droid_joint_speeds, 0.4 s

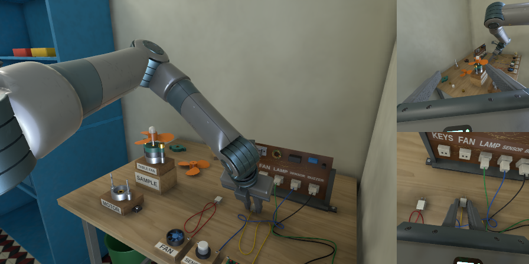R joints 100 4 123 121 -46 -66 63, 492 -596 17, 48 -22 -85, -42 -91 0, 24. L joints 47 34 -25 113 -85 60 -25, 619 53 310, 25 -95 -20, -97 -25 -3, 128. Torso joints 678. Base. Camera -120 -515 463, 94 13 -33, 13 -99 -1

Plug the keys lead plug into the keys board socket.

[0.06, -0.02, -0.03, 0.03, -0.05, 0.00, 0.01, 1.00, 0.00, 0.00, 0.00, 0.00, 0.00, 0.00, 0.00, 0.00, 0.000, 0.000, 0.000, 0.000]
